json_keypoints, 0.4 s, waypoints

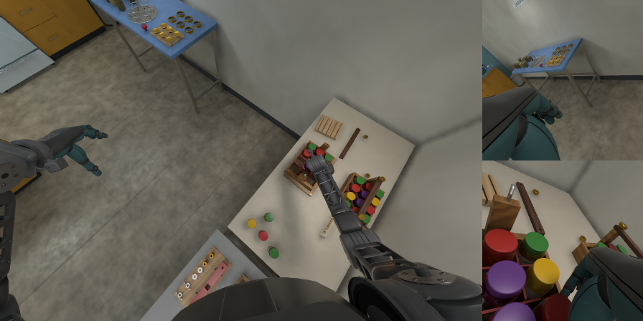R 385 -499 885, -2 0 -100, -9 -100 0, 27, tips 14 16 125, 15 70 125, 7 45 63, -11 43 55. L 460 363 1350, 0 0 -100, -100 0 0, 96, tips 15 12 123, 21 -106 124, 4 -106 125, -13 -107 122. Base. Camera 213 -9 1781, 33 -6 -94, -18 -98 0
{"right": {"points": [386.8, -499.1, 1004.5, 387.0, -475.5, 884.6, 382.6, -521.8, 884.5], "thumb": [14.2, 16.0, 124.5], "index": [15.1, 70.3, 125.5], "middle": [6.6, 44.8, 63.1], "ring": [-10.8, 42.8, 55.4]}, "left": {"points": [460.5, 363.4, 1470.3, 402.5, 363.3, 1350.3, 518.5, 363.3, 1350.3], "thumb": [15.1, 12.0, 123.1], "index": [21.1, -105.7, 124.2], "middle": [4.0, -106.2, 125.3], "ring": [-12.5, -106.9, 121.5]}, "base": [0.0, 0.0, 0.000]}

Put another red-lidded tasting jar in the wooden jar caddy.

{"right": {"points": [387.1, -499.3, 1005.3, 388.1, -467.4, 885.4, 382.1, -530.2, 885.3], "thumb": [14.5, 5.8, 124.5], "index": [14.4, 84.2, 125.5], "middle": [6.6, 44.8, 69.1], "ring": [-9.8, 40.8, 61.4]}, "left": {"points": [460.4, 363.2, 1470.2, 402.3, 363.2, 1350.2, 518.3, 363.2, 1350.2]}}
